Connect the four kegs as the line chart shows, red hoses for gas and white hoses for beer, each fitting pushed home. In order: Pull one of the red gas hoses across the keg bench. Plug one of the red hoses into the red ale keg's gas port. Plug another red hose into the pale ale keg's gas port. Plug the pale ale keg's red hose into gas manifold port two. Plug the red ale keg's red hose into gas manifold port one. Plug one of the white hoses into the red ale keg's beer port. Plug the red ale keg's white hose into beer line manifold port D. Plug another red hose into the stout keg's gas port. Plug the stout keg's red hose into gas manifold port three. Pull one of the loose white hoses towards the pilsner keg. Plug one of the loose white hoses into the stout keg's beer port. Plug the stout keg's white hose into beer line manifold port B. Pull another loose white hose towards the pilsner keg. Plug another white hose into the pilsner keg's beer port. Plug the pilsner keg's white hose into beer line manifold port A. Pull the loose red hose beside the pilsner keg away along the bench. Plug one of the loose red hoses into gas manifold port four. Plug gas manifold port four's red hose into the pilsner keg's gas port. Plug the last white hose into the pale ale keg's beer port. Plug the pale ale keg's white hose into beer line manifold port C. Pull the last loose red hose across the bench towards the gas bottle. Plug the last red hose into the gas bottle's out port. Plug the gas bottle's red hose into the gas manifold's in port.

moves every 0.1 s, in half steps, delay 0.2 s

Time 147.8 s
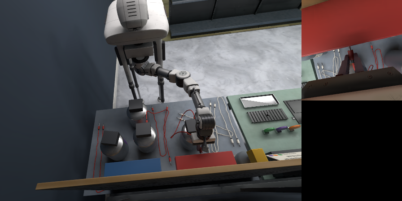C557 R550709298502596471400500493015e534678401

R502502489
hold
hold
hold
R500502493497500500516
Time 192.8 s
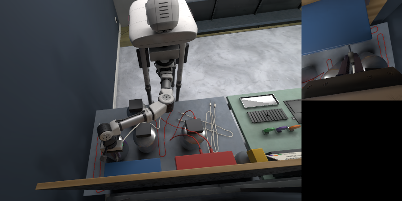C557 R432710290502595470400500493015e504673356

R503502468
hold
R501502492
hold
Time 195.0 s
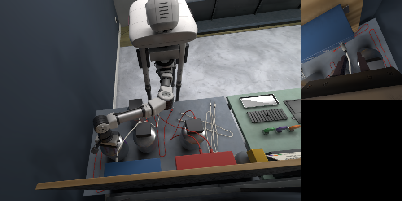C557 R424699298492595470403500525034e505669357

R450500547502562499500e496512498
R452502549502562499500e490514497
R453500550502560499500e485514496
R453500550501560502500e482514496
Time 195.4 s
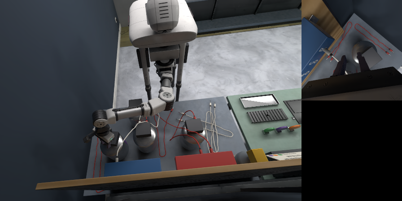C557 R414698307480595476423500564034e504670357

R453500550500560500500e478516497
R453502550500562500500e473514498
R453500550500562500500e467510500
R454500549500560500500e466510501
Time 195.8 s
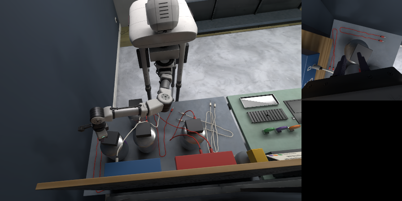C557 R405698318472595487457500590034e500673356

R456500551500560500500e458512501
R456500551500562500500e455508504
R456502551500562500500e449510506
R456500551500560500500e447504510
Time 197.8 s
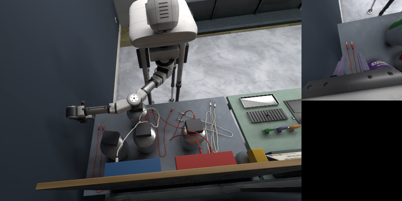C557 R368733362496596529599500513034e456695369

R498638501500500500500
R499626506
R498610507
R499582506
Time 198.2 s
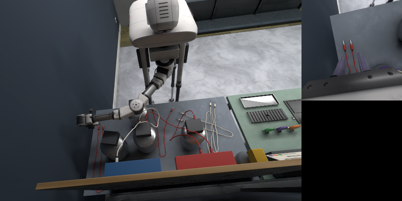C557 R367761362497596529599500512034e456709370

R499554506
R500526503
hold
hold
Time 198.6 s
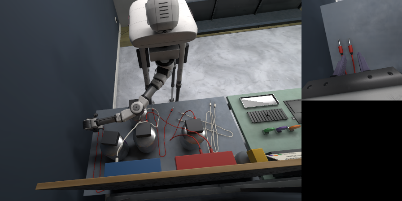C557 R367776364496596529599500512034e456715372

hold
hold
R500500500500502500500
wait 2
R498520507500502500500e495504504
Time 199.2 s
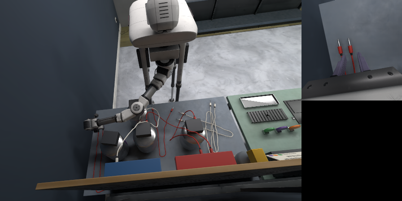C557 R367777364497596529599500512034e456715372

R495540514500504500500e492512509
R494552519500506500500e490520513
R496548518
R498542514501502502500
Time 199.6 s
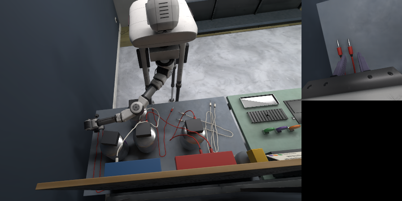C557 R366782365497596529600500510034e454717373

R499542516
R500500500500500500500
R500500500
hold
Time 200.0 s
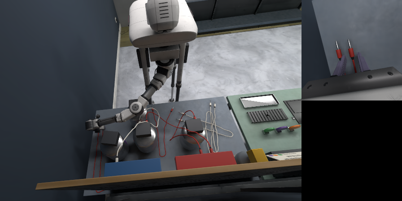C557 R366785366497596528600501509034e454718374

hold
hold
R500500500500500500500
Re498488497
hold
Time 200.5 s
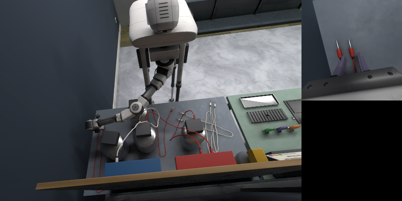C557 R365785366496596528600501509034e454718374

Re499480496
hold
hold
hold
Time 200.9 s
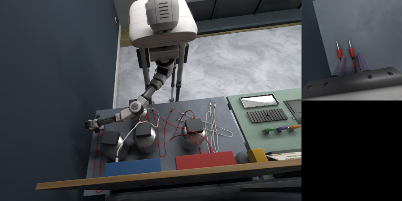C557 R365784366496596528600501509034e454715373

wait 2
Re498482497
Re495464496
Re490456497
Re490458500
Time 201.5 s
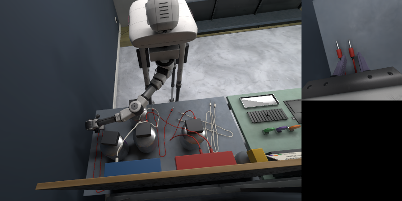C557 R365785365496596528600501509034e453712372

Re487460502
Re486460505
Re488464507
Re487462510
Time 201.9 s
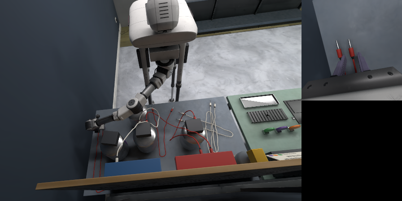C557 R365785366496596528600501509034e451703373

Re484464512
Re484470512
hold
hold
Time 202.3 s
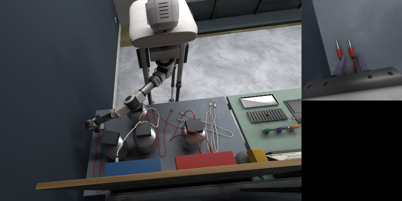C557 R366785365496596528600501509034e448696375

hold
R500500500
hold
R500504503
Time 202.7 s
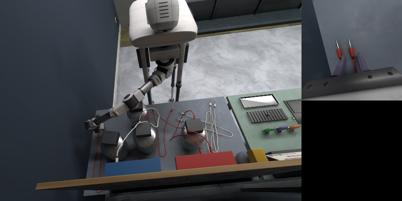C557 R366785365496596528600501509034e448696375

R502516509502502499500
R504526512502504499500e497526500
R503528510e499528498
R500522507e499522498
Re497510500
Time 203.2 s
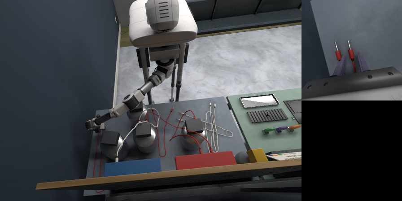C557 R366788367497596529600500508034e448700376

hold
R500502500
R500502500500500500466
hold
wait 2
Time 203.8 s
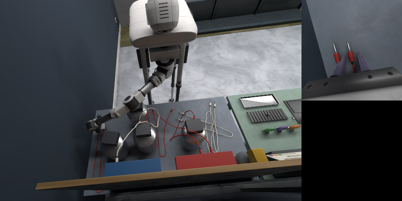C557 R366790368498596529600500508034e448701376

hold
hold
hold
hold
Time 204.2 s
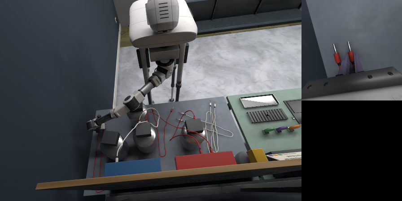C557 R366790368498596529600500508015e448701376

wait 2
R502482499e507496492
R500458497e515486486
R501432494502498499500e515470486
R501420494e510462490
R501398494508496501500e516446488
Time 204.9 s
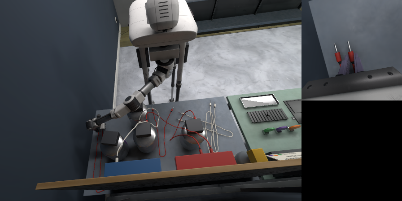C557 R366785367498596529600500508015e450698374

R504388499514492502500
R507376502522488503500
R509368506527484502500e532454483
R509364506528480504500e543460480
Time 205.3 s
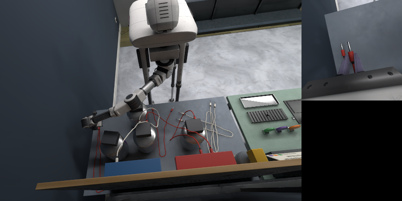C557 R367764367496594535599500512015e455688370

R510362507528474507500e550466473
R518376504525464506500e572476463
R523392500520452507500e595478456
R528420497512446506500e607476460
